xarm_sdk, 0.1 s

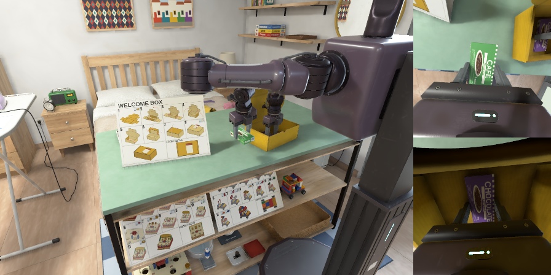R 479 -65 25, 0 0 -100, 17 -99 0, 55. L 367 209 149, 20 -14 -97, 1 -99 14, 55. Base. Camera -416 758 613, 80 -38 -45, -44 -90 -2
right.set_servo_cartesian([479.2, -64.9, 25.0, 179.9, -0.1, 9.9])
right.set_gripper_position(428)
left.set_servo_cartesian([367.1, 208.8, 149.3, 171.5, -11.5, 2.2])
left.set_gripper_position(427)
base.move(0.0, 0.0, 0.0)

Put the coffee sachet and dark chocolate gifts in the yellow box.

right.set_servo_cartesian([479.3, -64.8, 21.7, 180.0, -0.2, 9.9])
right.set_gripper_position(543)
left.set_servo_cartesian([367.3, 208.7, 149.8, 171.5, -11.6, 2.2])
left.set_gripper_position(359)
base.move(-0.1, -0.1, 0.0)
